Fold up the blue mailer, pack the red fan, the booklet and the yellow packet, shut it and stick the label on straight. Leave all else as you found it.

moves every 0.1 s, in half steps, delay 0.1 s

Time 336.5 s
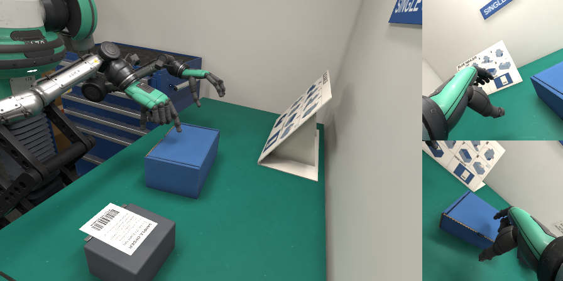C528 R472575400521598499595479476059t515495624i515596625m506543574r490540566l479539560e398548328 L504571462548581465420556520078t515500624i521406626m504407625r488406622l473407608e388583497

R521472391488500473500t500512500i500486500
R511478396488502470500t500513500i500487500
R492490401487504469500t500513500i500487500
R461506405486508466500t500511500i500488500e405484442
R437520409488512464500t500510500i500488500e393484448
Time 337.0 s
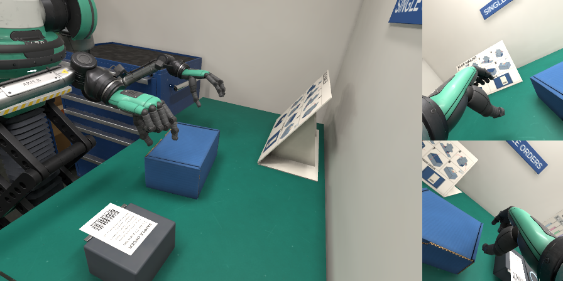C528 R475569372546588488585453478030t515514624i515576625m506543574r490540566l479539560e379543312 L504571462548581466420556520078t515500624i521406626m504407625r488406622l473407608e388583497

R425524411489512463500t500509500i500496500e390482458
R425526414489512463500t500509500i500496500e395478467
R425528414488512464500t500501499i500496499l500500499e406474476
R428528414488512464500t500499500i500499500e420472485 L501500498
R431528416488510464500t499500500e436474490 L502500494500502503500
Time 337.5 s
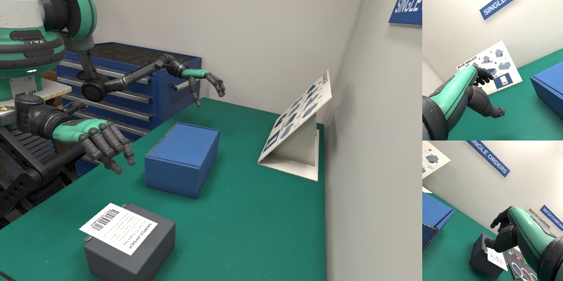C528 R457575349569567473563426477015t515525624i515567625m506543574r490540566l478539560e353536304 L504571462548581466420556520078t515500624i521406626m504407625r488406622l473407608e388583497

R444528432491508470500t500507499i500496499m500501499r500501499 L509498479501510508500
R470532461495506483500t500503500i499499500m500501501r500501500l501500500 L523496446501526521500
R493532487t501503500i500497500m500500501 L532496418501538531500
R506534499t500498501i499502501m500500501r500500501 L537496406502542535500
R506534499t500502500i500498500 L534496404502544535500
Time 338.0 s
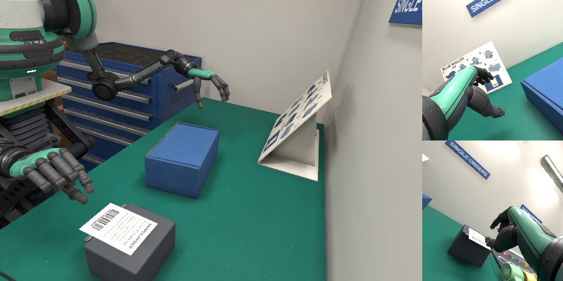C528 R449582337578553466549415479012t515528624i515566625m506543574r490541566l479539559e348537304 L508571449526587459417542537078t515500624i521406626m504407625r488406622l473407608e408579499

R503532497t500499500i500501500 L529494403501544537500
R500526497 L522496418501538531500
R500514500t500499500 L512496453499522517500
hold
R499498502498500499500
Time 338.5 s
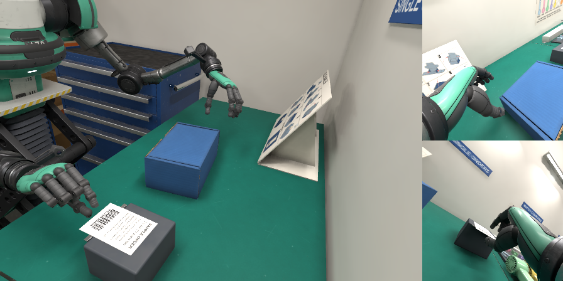C528 R449588337578553466549415478013t515527624i515567625m506543574r490540566l479539559e350540305 L512570431492590457424522561078t515500624i521406626m504407625r488406622l473407608e428569492

hold
R500500500
R504502498t500504500i500496500
R515504494t500505500
R522504492500502500500i500496500
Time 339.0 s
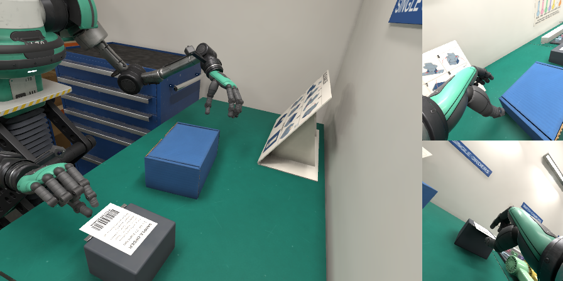C528 R450588337578553466548415479011t515529624i515565625m506543574r490540566l479539559e350540305 L512570431492590457424523561078t515500624i521406626m504407625r488406622l473407608e427570492

R522502492t500504500i500495500
R516502493t500504500i500495500
Rt500504500i500495500
Rt500504500i501495500
Rt500504500i501495500
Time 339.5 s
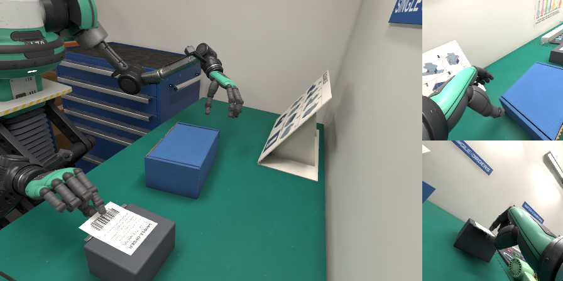C528 R454589335578553465548415478001t515535624i516558626m506543574r490540566l479539559e352541306 L512570431492590457424523561078t515500624i521406626m504407625r488406622l473407608e427570492

Rt500504500i501495500
Rt500504500i501495500
Rt500504500i500496500
Rt500505500i500499500
Rt500504498i500494498r500500499
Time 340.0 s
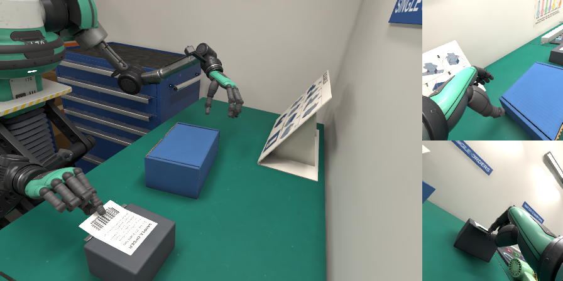C528 R454589335578553465548415478000t515539625i517553626m506543574r490540566l479539559e352541306 L512570431492590457424523561078t515500624i521406626m504407625r488406622l473407608e427570492

Rt501508496i502490496m500500497r500500497l500500498
Rt501510495i502486494
Rt501511496i502488495m500500497r500500497l501500497
Rm500500497r500500497
Ri502489496m500500497l501500498
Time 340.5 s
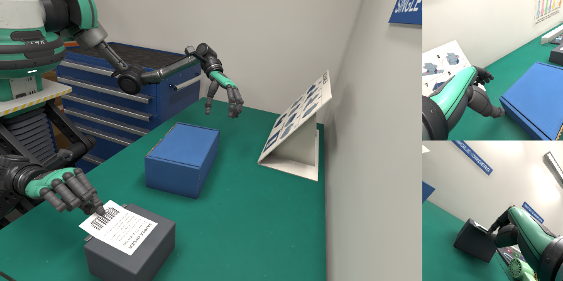C528 R454589335578553465548415479000t515540624i517552625m506544571r490540563l479539557e352541306 L512570431492590457424523561078t515500624i521406626m504407625r488406622l473407608e427570492

Rm500500497r500500497l500500498
Rm500500497l500500498
Rm500500497r500500497l500500498
Rm500500497r500501497l500501498
hold
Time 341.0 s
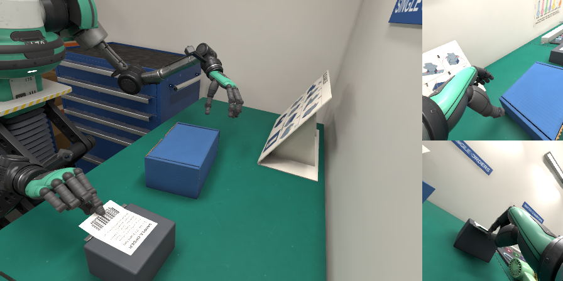C528 R454589335578553465548415478000t515540624i517552626m506544566r490540559l479540554e352541306 L512570431492590457424523561078t515500624i521406626m504407625r488406622l473407608e427570492

Rm500501497l500501498
R500488500
R500476500r500501499l500501499
R499460502
R497448500
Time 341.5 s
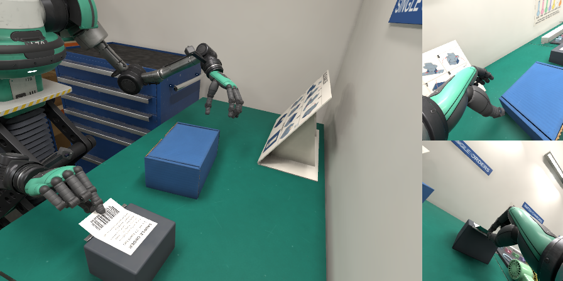C528 R454586335577553465548415478000t515541624i517552625m506545563r490541557l478541551e351539305 L512570431492590457424523561078t515500624i521406626m504407625r488406622l473407608e427570492

R497424500i502489496r499501499
R500402500
R508388499
R517388495
R525422523500498500500
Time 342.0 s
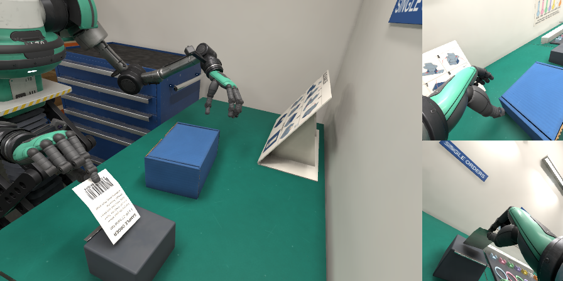C528 R455563335577553465548415478000t515541624i517551625m506545563r490542556l478542551e346528302 L512570431492590456424523561078t515500624i521406626m504407625r488406622l473407608e427570492

R534464560500494500500e546528506
R539492585500492500500e570554515 L500500500
R540498591500492500500e576560523
R538502590502494501500e576562530
R538500590500494500500e576556536
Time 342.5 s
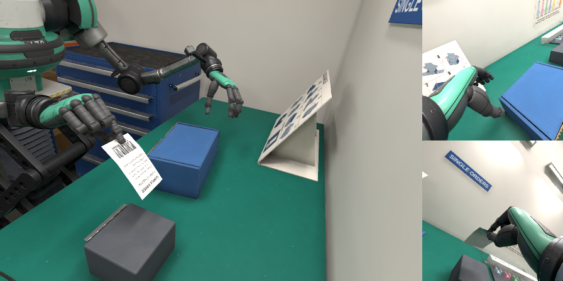C528 R464556352579553469550415481000t515541624i517551625m506545563r490542556l478542551e362540306 L512570431492590457424523561078t515500624i521406626m504407625r488406622l473407608e427570492

R537500591500492500500
R537500591500492500500
R537500591502492501500
R538500590502492501500e570534556
R537500591500492500500e569526558
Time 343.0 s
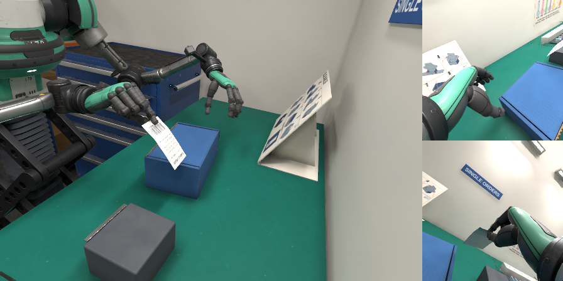C528 R474556375580554474552416484000t515541624i517551625m506545563r490542556l478542551e381552319 L512570431492590457424523561078t515500624i521406626m504407625r488406622l473407608e427569492

R537498591500492500500e565524563
R537498591502492501500e560522566
R537500588502492501500e555516565
R525498561500494500500
R510498526
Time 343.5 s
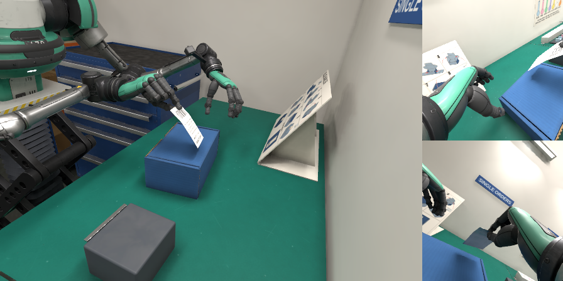C528 R484556399581555480553416487000t515541624i517551625m506545563r490542556l478542551e396557334 L512570431492590457424523561078t515500624i521406626m504407625r488406622l473407608e427569492

hold
hold
hold
hold
hold
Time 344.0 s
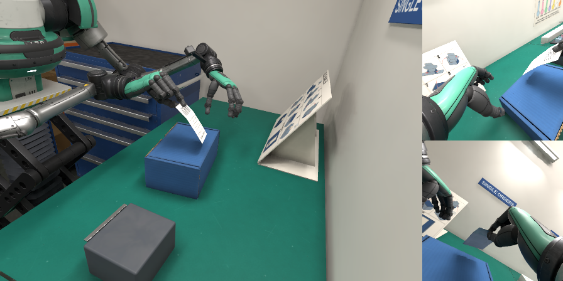C528 R485556400581554480553416487000t515541624i517551625m506545563r490542556l478542551e396557334 L512570431492590457424523561078t515500624i521406626m504407625r488406622l473407608e427569492

R500500500
hold
hold
R500512500507506498500
R499524502515512497500
R497530503518514497500
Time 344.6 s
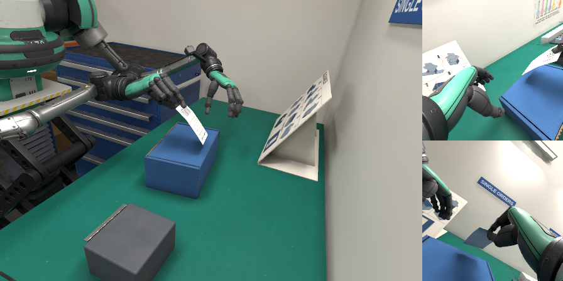C528 R485559400581555480552416481000t515541624i517551625m506545563r490542556l478542551e396559337 L512570431492590457424523561078t515500624i521406626m504407625r488406622l473407608e427569492

R497526500518514497500
R497516500512510497500
hold
R500500500
hold
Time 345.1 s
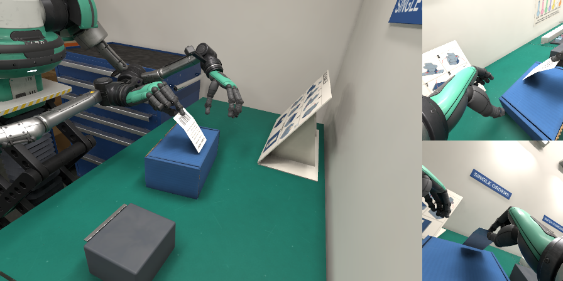C528 R484562400581555479548418470000t515541624i517551625m506545563r490542556l478542551e395562340 L512570431492590457424523561078t515500624i521406626m504407625r488406622l473407608e427569492

R500500500499500502500
R497504503496504502500
R496510505493506502500 L500498497
R493518505 L496500476
R489522504497502500500 L492500453
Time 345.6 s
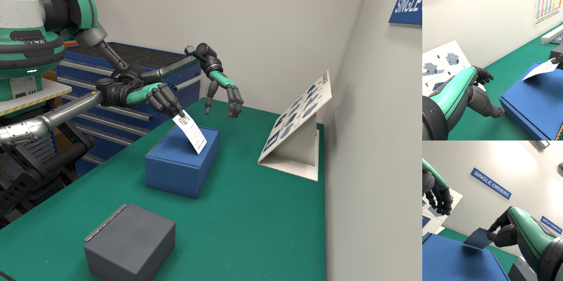C528 R484564401580555475549417472000t515541624i517551625m506545563r490542556l478542551e395563342 L512570429492590456424523561078t515500624i521406626m504407625r488406622l473407608e427569491

R488526503 L489500437
R488526503e496504499 L487500436501502498500
R488524503 L489500437
R488524503 L490500438
R489526504 L491504441
